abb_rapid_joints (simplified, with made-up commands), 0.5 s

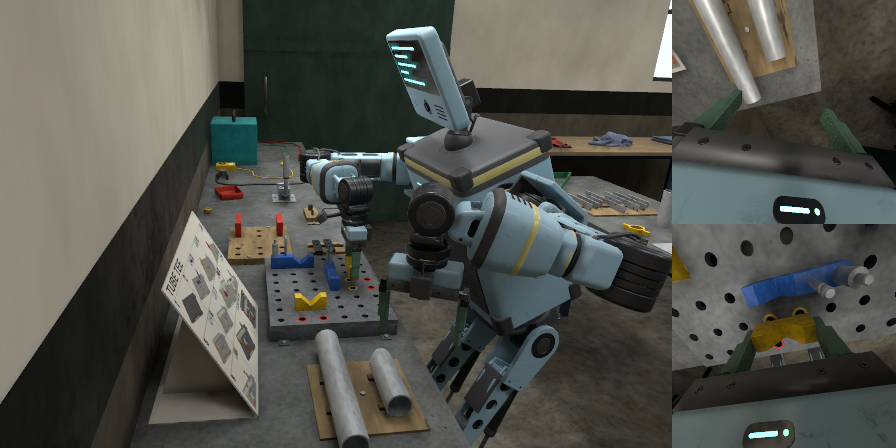R joints 111 26 -89 127 -92 91 108, 337 -61 95, 0 0 -100, -11 -99 0, 75. L joints 150 83 -110 110 -80 104 -96, 392 466 214, 0 0 -100, -82 57 0, 110. Torso joints 435. Base. Camera 742 1139 649, -27 -91 -33, -96 27 4
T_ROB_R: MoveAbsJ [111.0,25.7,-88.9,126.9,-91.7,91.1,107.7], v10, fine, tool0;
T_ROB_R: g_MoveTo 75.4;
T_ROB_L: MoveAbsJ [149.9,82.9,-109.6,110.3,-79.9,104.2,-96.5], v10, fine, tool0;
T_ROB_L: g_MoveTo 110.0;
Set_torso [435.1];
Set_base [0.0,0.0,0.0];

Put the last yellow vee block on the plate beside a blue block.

T_ROB_R: MoveAbsJ [110.2,25.8,-89.6,126.9,-92.9,90.7,107.7], v20, fine, tool0;
T_ROB_R: g_MoveTo 65.5;
Set_base [0.0,-0.1,0.0];
